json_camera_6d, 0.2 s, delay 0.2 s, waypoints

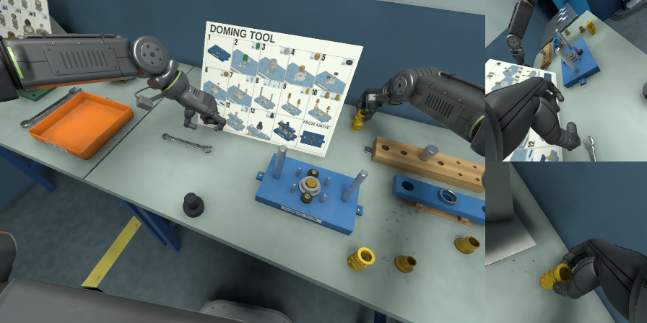R 376 -148 715, 0 60 80, 0 -80 60, 27, tips 13 18 104, 20 58 105, 5 58 105, -8 34 52, -17 33 47. L -92 -78 574, 0 59 80, -100 -8 6, 26, tips 13 -12 90, 13 -66 91, 5 -37 62, -8 -33 55, -18 -33 50. Base. Head 9 53. Camera 548, 0 -60 -80
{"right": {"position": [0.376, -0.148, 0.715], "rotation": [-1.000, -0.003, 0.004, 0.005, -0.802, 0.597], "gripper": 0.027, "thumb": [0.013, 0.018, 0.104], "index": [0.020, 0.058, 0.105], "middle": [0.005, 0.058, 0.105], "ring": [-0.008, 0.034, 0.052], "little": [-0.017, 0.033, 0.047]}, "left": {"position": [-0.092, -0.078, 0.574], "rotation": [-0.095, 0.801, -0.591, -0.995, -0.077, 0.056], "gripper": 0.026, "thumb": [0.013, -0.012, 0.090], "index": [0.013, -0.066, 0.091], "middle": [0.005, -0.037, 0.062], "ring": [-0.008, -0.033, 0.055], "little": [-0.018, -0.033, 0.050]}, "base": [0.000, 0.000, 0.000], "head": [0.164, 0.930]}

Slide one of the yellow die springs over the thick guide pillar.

{"right": {"position": [0.376, -0.163, 0.697], "rotation": [-1.000, -0.001, 0.006, 0.004, -0.804, 0.594], "gripper": 0.012, "thumb": [0.014, 0.031, 0.101], "index": [0.019, 0.051, 0.103], "middle": [0.005, 0.052, 0.103], "ring": [-0.008, 0.034, 0.051], "little": [-0.017, 0.033, 0.046]}, "left": {"position": [-0.092, -0.078, 0.574], "rotation": [-0.095, 0.801, -0.591, -0.995, -0.077, 0.056], "gripper": 0.027, "thumb": [0.013, -0.013, 0.090], "index": [0.014, -0.066, 0.091], "middle": [0.005, -0.037, 0.062], "ring": [-0.009, -0.033, 0.055], "little": [-0.018, -0.033, 0.050]}, "base": [0.000, 0.000, 0.001], "head": [0.164, 0.929]}
